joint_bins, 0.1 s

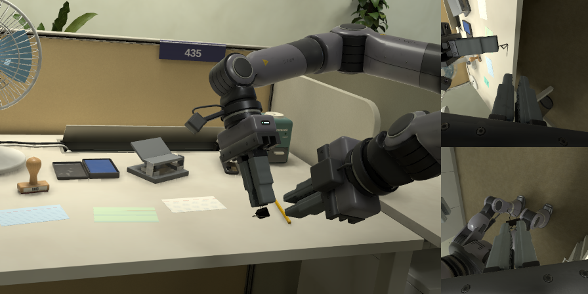R joints 101 74 -111 95 -53 77 -6, 397 -340 154, -12 55 -82, 28 -78 -56, 9. L joints 105 -7 -113 90 -117 21 -54, 403 -223 190, 25 -74 -62, 11 66 -74, 10. Torso joints 334. Camera 790 418 466, -37 -89 -27, -93 35 10

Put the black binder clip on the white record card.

141 126 114 121 116 136 112 0 131 132 129 134 129 128 128 134 128
